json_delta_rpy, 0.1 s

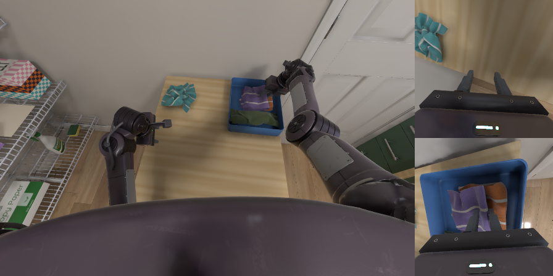R 708 -318 804, 25 31 -92, -8 -94 -34, 22. L 468 192 857, 34 -4 -94, -94 4 -34, 48. Base. Camera 122 -4 1434, 49 -2 -87, -4 -100 0

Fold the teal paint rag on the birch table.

{"right": {"position": {"x": -0.8, "y": -3.8, "z": 4.1}, "rotation": {"roll": -0.2, "pitch": -0.2, "yaw": 0.0}}}
